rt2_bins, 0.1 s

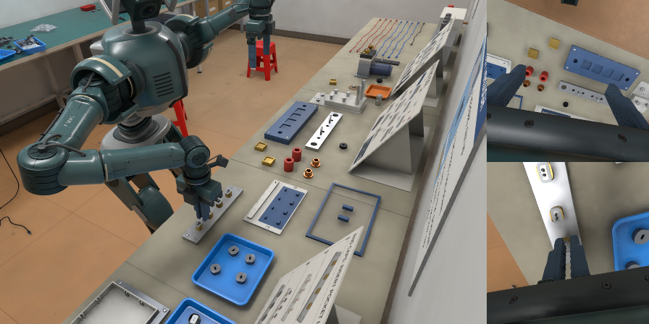R 359 -294 55, 0 0 -100, 99 -13 0, 8. L 344 172 322, 0 0 -100, 0 100 0, 110. Base. Camera 740 -846 725, -33 73 -60, 92 40 -3

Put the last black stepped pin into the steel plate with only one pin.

0 136 145 129 128 128 128 234 128 128 128 128 128 128 0 128 128 128
